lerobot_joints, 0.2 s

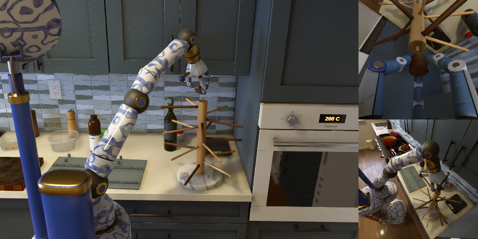R joints 36 34 -26 24 19 101 -64, 468 -387 454, 28 -27 -92, 93 31 19, 27, tips 0 -22 145, 20 11 146, -18 11 145. Torso joints 575. Base. Camera -969 -372 906, 92 5 -38, 6 -100 1
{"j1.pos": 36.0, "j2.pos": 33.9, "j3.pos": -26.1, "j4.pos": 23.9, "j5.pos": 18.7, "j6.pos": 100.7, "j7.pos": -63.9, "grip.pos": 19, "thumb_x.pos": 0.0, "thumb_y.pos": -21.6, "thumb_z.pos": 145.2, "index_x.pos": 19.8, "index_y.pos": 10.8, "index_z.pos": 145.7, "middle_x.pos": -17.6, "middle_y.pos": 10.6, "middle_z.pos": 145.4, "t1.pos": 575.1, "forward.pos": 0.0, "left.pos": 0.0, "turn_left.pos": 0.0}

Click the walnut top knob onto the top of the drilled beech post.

{"j1.pos": 36.0, "j2.pos": 33.8, "j3.pos": -26.1, "j4.pos": 24.0, "j5.pos": 18.7, "j6.pos": 100.7, "j7.pos": -63.9, "grip.pos": 9, "thumb_x.pos": 0.0, "thumb_y.pos": -8.4, "thumb_z.pos": 139.1, "index_x.pos": 3.0, "index_y.pos": -0.4, "index_z.pos": 136.7, "middle_x.pos": -1.8, "middle_y.pos": 3.3, "middle_z.pos": 137.4, "t1.pos": 575.1, "forward.pos": -0.1, "left.pos": 0.0, "turn_left.pos": 0.0}
